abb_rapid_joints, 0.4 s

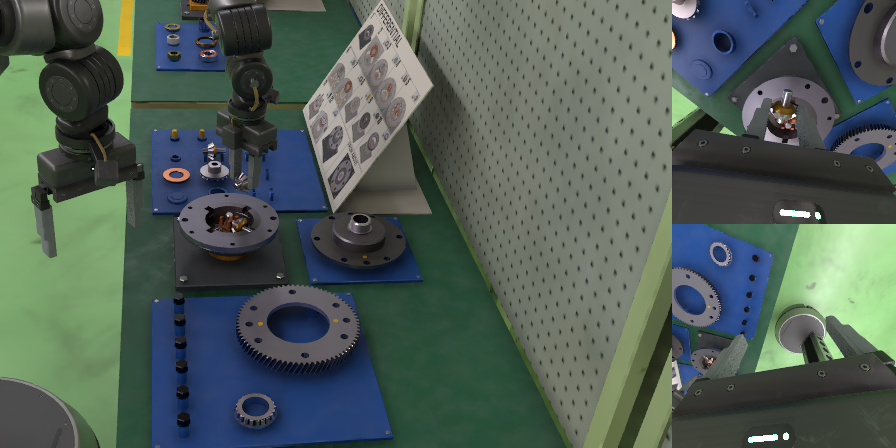R joints 139 50 -131 126 -72 23 -155, 420 -361 311, 0 0 -100, -73 -69 0, 110. L joints 96 11 -112 82 -71 8 32, 566 113 129, 0 0 -100, 77 -64 0, 35. Torso joints 782. Base. Camera 707 -1318 987, 2 83 -55, 100 3 9
T_ROB_R: MoveAbsJ [139.0,49.7,-131.0,125.9,-72.1,23.3,-154.7], vmax, fine, tool0;
T_ROB_R: g_MoveTo 110.0;
T_ROB_L: MoveAbsJ [95.8,10.9,-111.6,82.1,-70.6,8.4,32.2], vmax, fine, tool0;
T_ROB_L: g_MoveTo 35.0;
Set_torso [782.4];
Set_base [0.0,0.0,0.0];

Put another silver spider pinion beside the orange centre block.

T_ROB_R: MoveAbsJ [138.5,49.7,-131.1,126.0,-71.8,22.8,-154.6], vmax, fine, tool0;
T_ROB_L: MoveAbsJ [93.7,6.0,-114.5,78.3,-66.9,8.2,39.5], vmax, fine, tool0;
T_ROB_L: g_MoveTo 31.0;
Set_torso [786.1];
Set_base [0.2,0.0,0.0];
